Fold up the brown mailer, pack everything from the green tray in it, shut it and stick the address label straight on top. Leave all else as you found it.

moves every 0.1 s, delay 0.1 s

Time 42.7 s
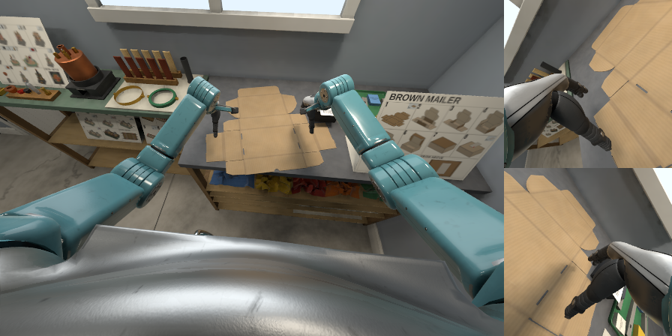C561 R554631377511599495487507599096t515488623i521606624m504606625e575585287 L461631372490599492513493401096t515512623i521394624m504394625e430595291 E506561

hold
hold
hold
R500500501
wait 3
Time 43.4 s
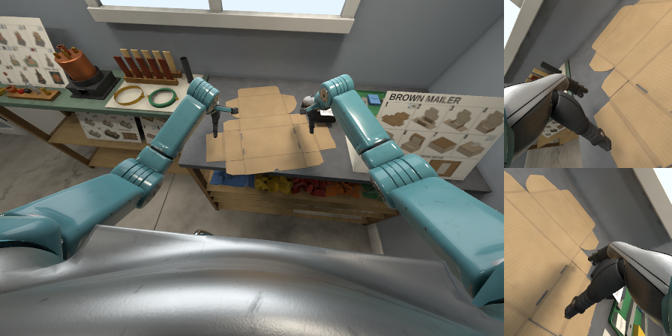C561 R554631377511599495487507599096t515488623i521606624m504606625e575585287 L461631372490599492513493401096t515512623i521394624m504394625e430595291 E506561

hold
R500499500 L500499500
Re503503502 Le499504502
Re505506502 Le499507503
Re504509502 Le499510504
R500499500e504510503 Le499510504
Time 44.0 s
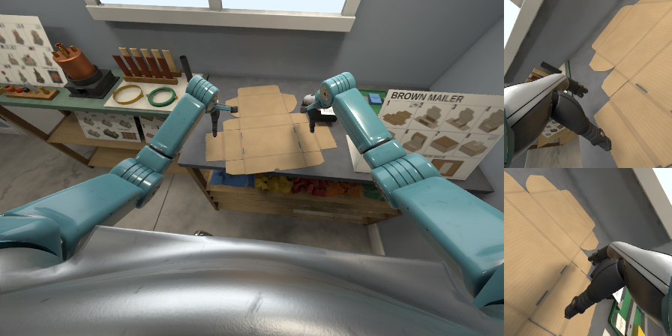C561 R554628376511599495487507599096t515488623i521606624m504606625e577584287 L460628371490599492513493401096t515512623i521394624m504394625e429595291 E506561

Re504512503 L500499500e499512505
R500499500e504514504 Le499513506
Re505515505 Le499514507
Re505516506 Le499516508
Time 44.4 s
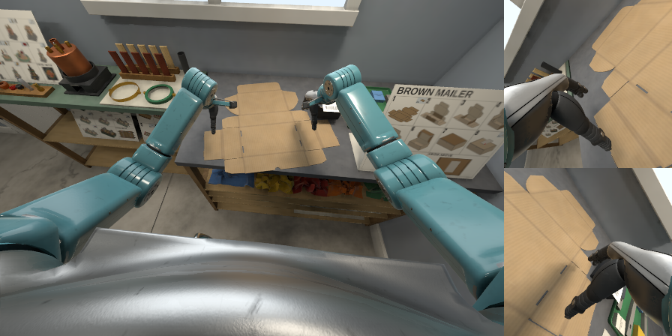C561 R554622374511599495487507599096t515488623i521606624m504606625e578583286 L460621369491599492513493401096t515512623i521394624m504394625e429594291 E506561

Re505517506 Le499517509
Re505518507 Le500517510
Re505517508 Le500517511
Re505517508 L500499500e500517511
